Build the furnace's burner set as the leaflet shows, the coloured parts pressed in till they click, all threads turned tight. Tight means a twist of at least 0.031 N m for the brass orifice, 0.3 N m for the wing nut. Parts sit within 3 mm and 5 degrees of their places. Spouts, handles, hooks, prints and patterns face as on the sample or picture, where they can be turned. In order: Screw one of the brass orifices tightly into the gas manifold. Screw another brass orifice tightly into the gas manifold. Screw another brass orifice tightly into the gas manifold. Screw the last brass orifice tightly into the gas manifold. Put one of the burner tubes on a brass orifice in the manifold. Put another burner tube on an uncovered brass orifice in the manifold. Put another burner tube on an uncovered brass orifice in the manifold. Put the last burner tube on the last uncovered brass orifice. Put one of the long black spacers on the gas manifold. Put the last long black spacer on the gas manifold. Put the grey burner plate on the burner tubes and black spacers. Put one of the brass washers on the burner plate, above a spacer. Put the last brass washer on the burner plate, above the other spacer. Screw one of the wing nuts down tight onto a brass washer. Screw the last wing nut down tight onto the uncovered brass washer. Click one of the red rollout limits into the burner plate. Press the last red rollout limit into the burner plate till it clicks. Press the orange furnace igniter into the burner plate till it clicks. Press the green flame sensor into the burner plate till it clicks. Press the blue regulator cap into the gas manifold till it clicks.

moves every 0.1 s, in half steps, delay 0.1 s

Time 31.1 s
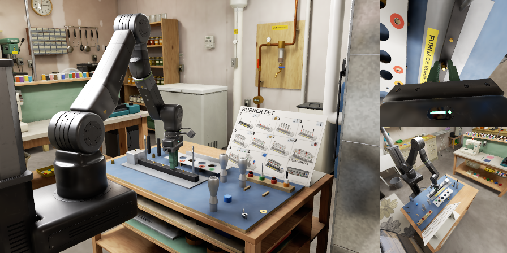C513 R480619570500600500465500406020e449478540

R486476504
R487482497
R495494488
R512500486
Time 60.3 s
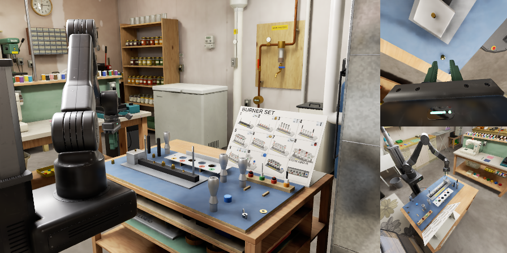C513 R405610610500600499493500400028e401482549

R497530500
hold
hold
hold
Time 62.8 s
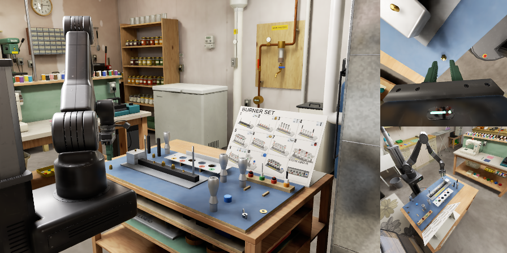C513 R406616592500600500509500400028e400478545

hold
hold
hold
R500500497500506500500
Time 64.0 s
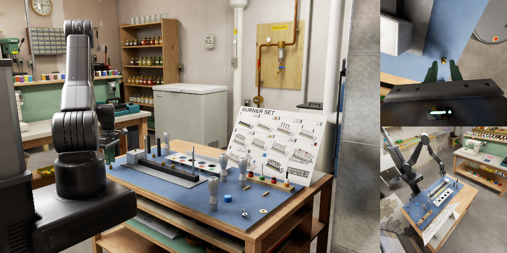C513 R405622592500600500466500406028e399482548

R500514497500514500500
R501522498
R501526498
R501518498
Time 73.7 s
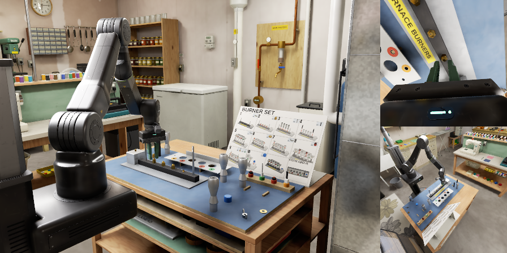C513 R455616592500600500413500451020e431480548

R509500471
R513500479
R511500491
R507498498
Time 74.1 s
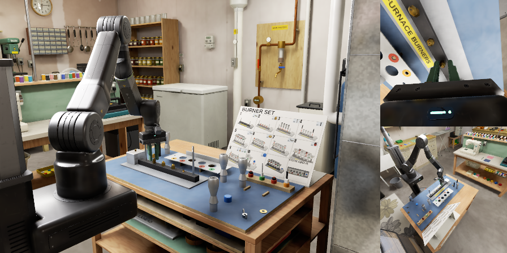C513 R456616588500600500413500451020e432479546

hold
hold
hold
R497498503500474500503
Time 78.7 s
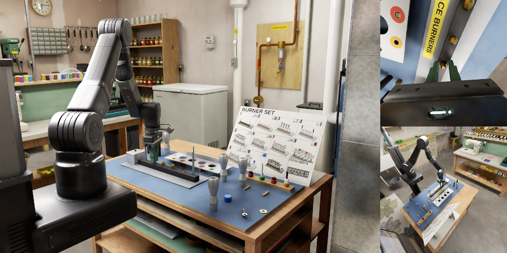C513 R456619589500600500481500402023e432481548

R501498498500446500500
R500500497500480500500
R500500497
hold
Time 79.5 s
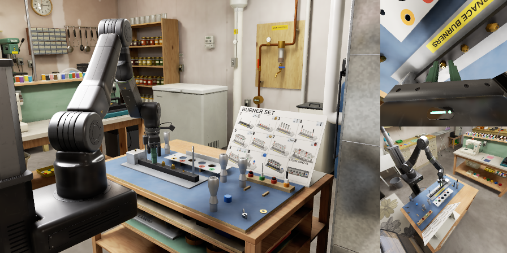C513 R456619589500600500523500403023e432481548

hold
hold
hold
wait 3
R500498497500506500495
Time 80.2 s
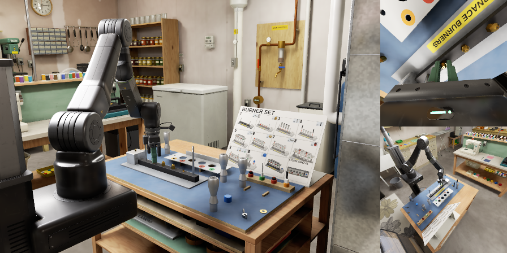C513 R456619589500600500523500403015e432481548

R500498497500542500500
R500498497502580501500
R500498497502596501500
R500498497500600500500
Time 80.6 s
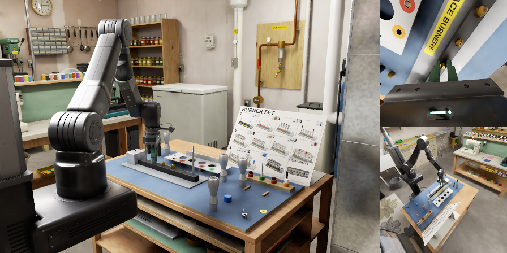C513 R456619589500600500476500403016e432481548

R501498496500604500500
R501498496500598500500
R501498496500562500494
R500498497
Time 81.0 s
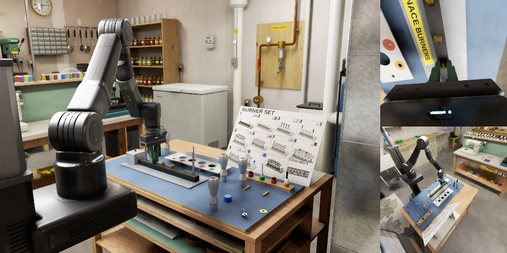C513 R456619589500600500424500435014e432481548

hold
hold
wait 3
R500498497500530500500
R500498497500554500500
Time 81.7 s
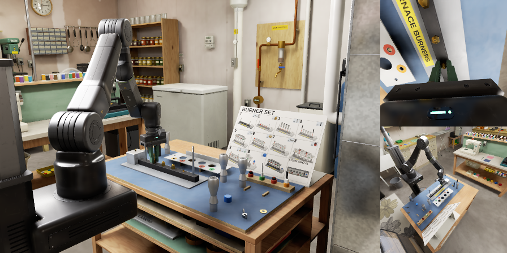C513 R456619589500600500421500439014e432481548

R500498497500542500500
hold
hold
hold
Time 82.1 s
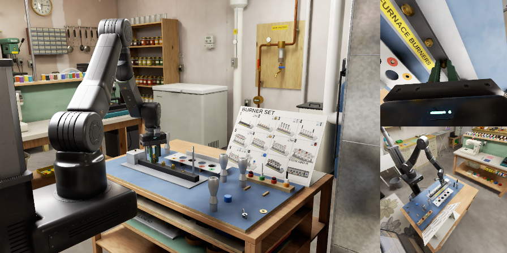C513 R456619589500600500409500458015e432481548

hold
R500498497500504500513
hold
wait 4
R501488498
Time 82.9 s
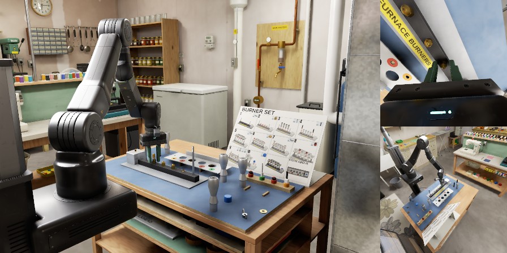C513 R456619589500600500409500459028e432481548

R501468498
R500440500500498500500
R500416500
R498400506498490499500
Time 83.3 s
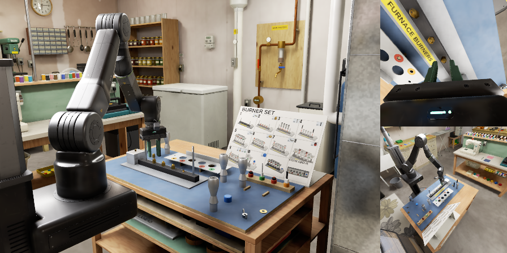C513 R456607590500600500409500459028e431474541

R496396517497478497500
R495406530493462496500
R495424543491448495500
R493448554491438492500
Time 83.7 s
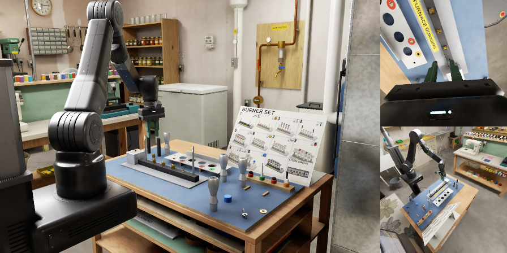C513 R455589595503600497420500440028e428467534

R492472562491430489500
R492496564492426488500
R494514569495426488500
R494530569498424487500
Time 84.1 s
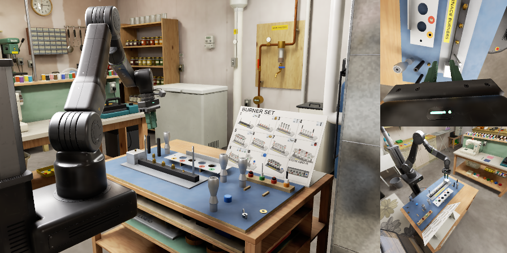C513 R454585611515599495468500405028e423473542

R491544569499424486500
R492560567500426487500
R491576566503430487500
R493586554503442490500
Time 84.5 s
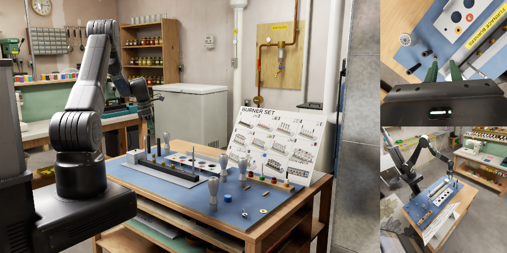C513 R452598626525597506523500403028e420484553

R496588539504458493500
R497576521504476495500
R499556507503490497500
R500532500
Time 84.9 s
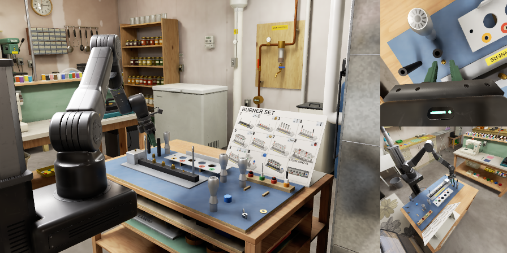C513 R451615633527595512543499410028e419495561

R500512497502500501500
hold
hold
hold
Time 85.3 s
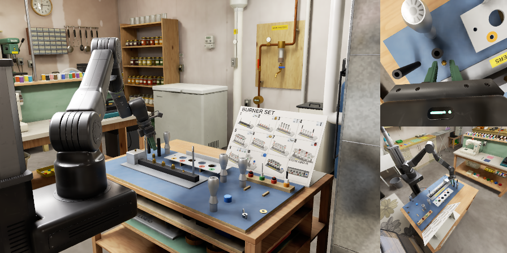C513 R451617633527596513543500410028e419496561

R500504497500494500500
R500510497500490500500
R500516497500486500500
R498520496500484500500
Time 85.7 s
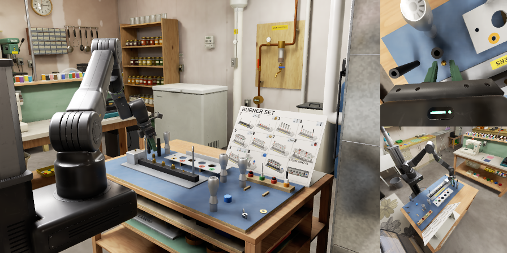C513 R451619632526596514548500412028e419497562

R498522496500488500500
R500522497
R500524497
R498522499
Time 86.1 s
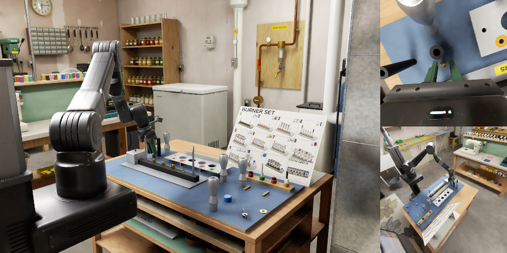C513 R451625632525596515554500416028e420500564

R498512499
hold
hold
R501498498500498500482
hold
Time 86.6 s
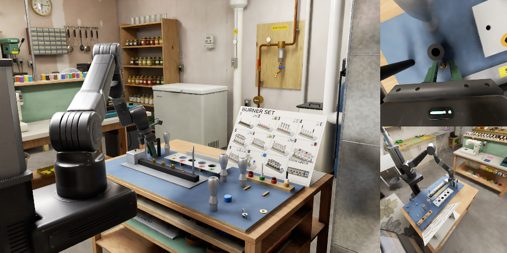C513 R450626632525596515554500416028e420501564

R500498497
hold
R500494497
R502480494503502500500
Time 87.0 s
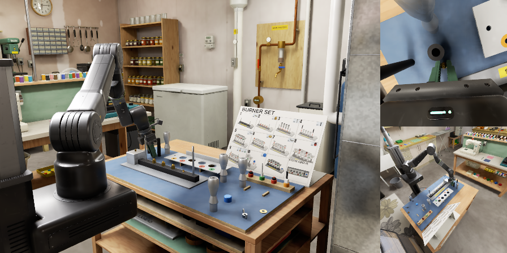C513 R450626632525596516555499416014e420501564

R506464487
R517450467500506500500
R529446448500512500500
R540454429500518500500
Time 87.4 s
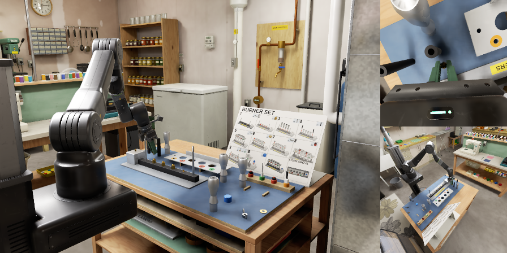C513 R453618628525595516552500414014e422492559

R546464416500520500500
R549472410499520502500
R551476407497522500500
R551482407498522499500
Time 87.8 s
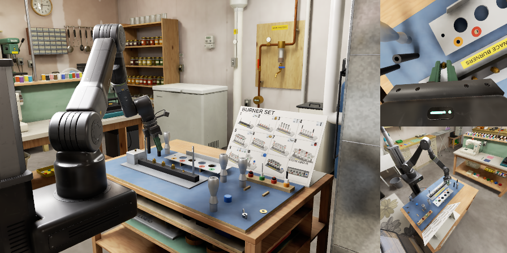C513 R463611610527596512538500408014e428481550

R550488406500522500500
R550490406500522500500
R551492407500522500500
R551498407498522499500
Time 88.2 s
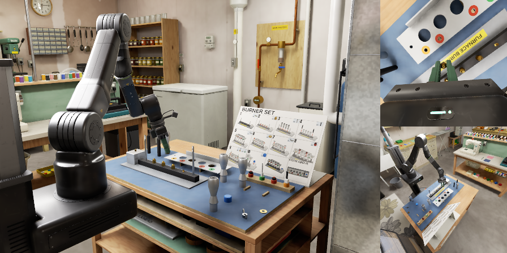C513 R474609589528596507522500403014e435475542

R551500407498520499500
R550504406500520500500
R547506411500520500500
R539512428500518500500
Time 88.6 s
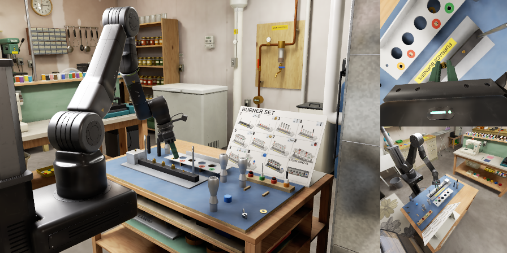C513 R485609569529596502507500400014e444472535

R527516447500514500500
R515520468
R506522487
R500514497
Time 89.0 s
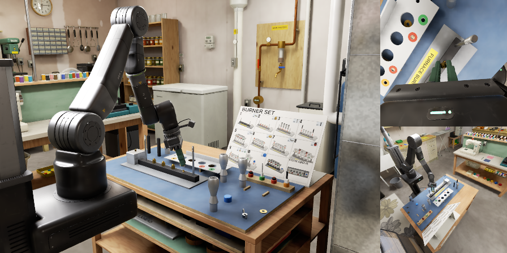C513 R491614560529596499499500400014e450474535

R498504499501500498500
R498498499
hold
hold
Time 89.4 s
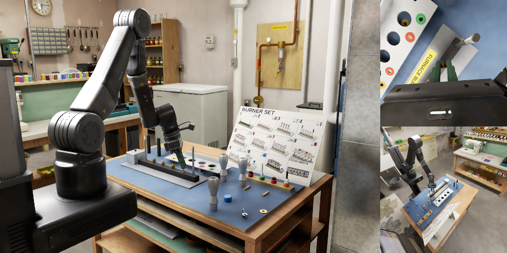C513 R491615560529596500499500400014e450474536

R500506500
R500512500
R500512500
R498510499
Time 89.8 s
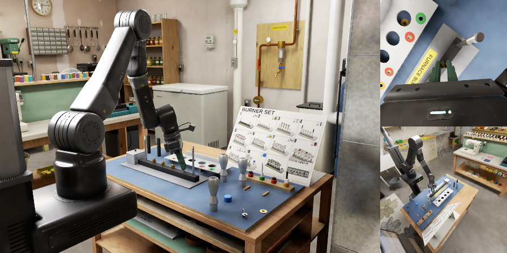C513 R491617560529596500499500400014e451476537

hold
R500500497
hold
hold
R498498499500500500510
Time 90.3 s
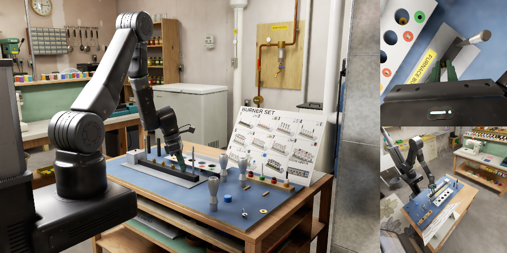C513 R491618560529596500499500400014e452477537

hold
hold
hold
hold
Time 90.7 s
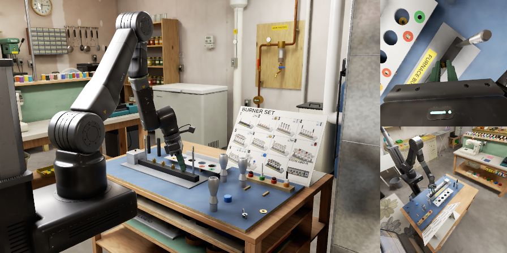C513 R491618560529596499499500400018e452477537

hold
R501488498
R501470498
R498456499500488500500
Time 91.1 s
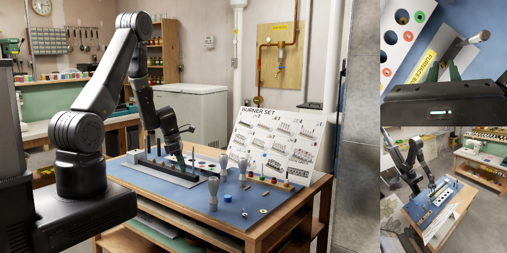C513 R491616560529596500499500400024e450474536

R497454500500470503500
R499462502499454504500
R500474503498442506500
R499482502498434506500
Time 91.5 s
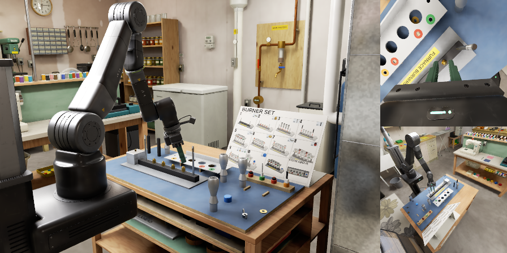C513 R491608560527596505519500402024e448469530

R499486502498434506500
R499490502496434505500
R497494500496432505500
R494496500496430505500
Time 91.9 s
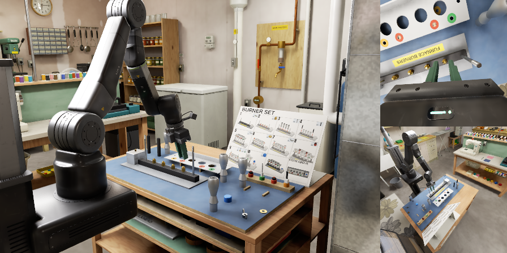C513 R491605561517597515568500426024e448466525

R496498499493426505500
R496500499492424503500
R497502497493422502500
R497504497493422502500
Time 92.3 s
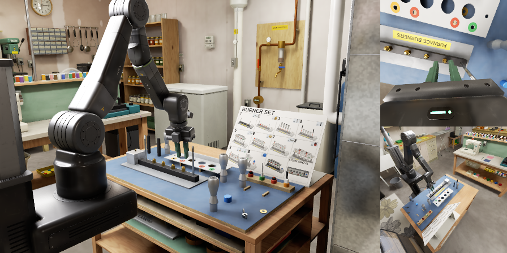C513 R490605561505598517596500473024e451466524

R498504496493422499500
R498504496493422499500
R498506496493422499500
R500508494493422496500
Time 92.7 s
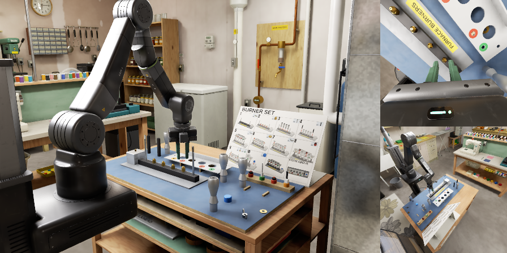C513 R489606561496599511595500531024e454469526

R500510494494422495500
R498510496494422495500
R501510496495422493500
R503512497498422493500
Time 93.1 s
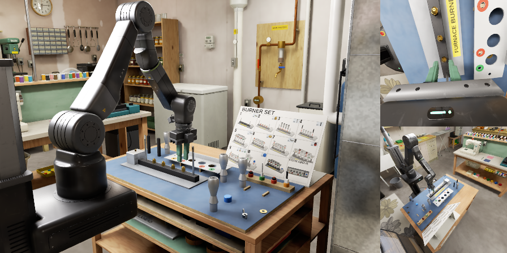C513 R490609560495600503561500579024e455471529

R501514498498426493500
R501516498498432493500
R501516498498448496500
R501518498500468497500
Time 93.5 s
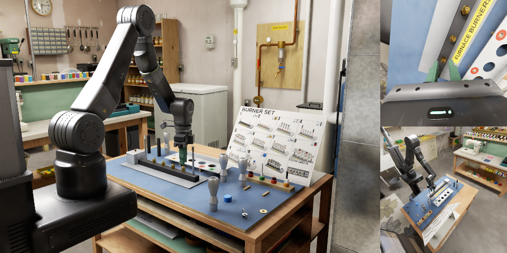C513 R490612560499600500512500599024e455473532

R501524498501484498500
R500532497
R500524497
R498508499
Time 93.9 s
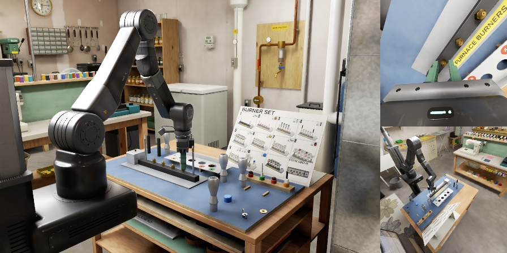C513 R490617560500600500501500600024e456476534

hold
hold
R500498497500500500487
hold
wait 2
